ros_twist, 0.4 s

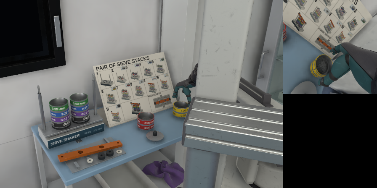R 712 356 86, 0 0 -100, 64 77 0, 93, tips 15 -10 122, 24 104 119, 6 105 123, -8 31 78, -18 32 70. Base. Camera -677 154 814, 86 26 -45, 30 -96 2

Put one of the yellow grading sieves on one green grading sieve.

twist: {linear: {x: 0.001, y: 0.003, z: -0.070}, angular: {x: 0.00, y: 0.00, z: 0.00}}
gripper: {position: 0.093}
thumb: {thumb_x: 0.000, thumb_y: 0.000, thumb_z: 0.000}
index: {index_x: 0.000, index_y: 0.000, index_z: 0.000}
middle: {middle_x: 0.000, middle_y: 0.000, middle_z: 0.000}
ring: {ring_x: 0.000, ring_y: 0.000, ring_z: 0.000}
little: {little_x: 0.000, little_y: 0.000, little_z: 0.000}
cmd_vel: {linear: {x: 0.000, y: 0.000}, angular: {z: 0.000}}
